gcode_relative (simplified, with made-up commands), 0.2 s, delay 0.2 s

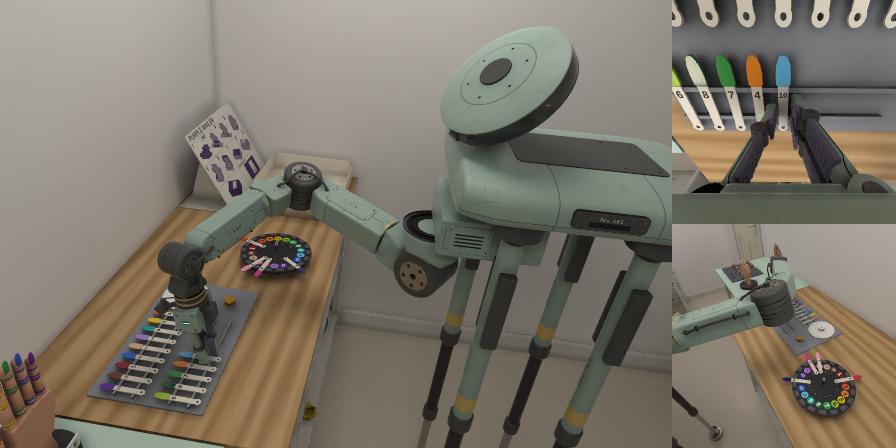R 693 147 30, -14 1 -99, -3 -100 0, 17. Base. Camera 358 928 853, 7 -86 -50, -99 -12 7

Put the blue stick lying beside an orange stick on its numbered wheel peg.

G91 G1 X-0.1 Y-0.6 Z-0.3 A0.0 B0.0 C0.0 S9.8
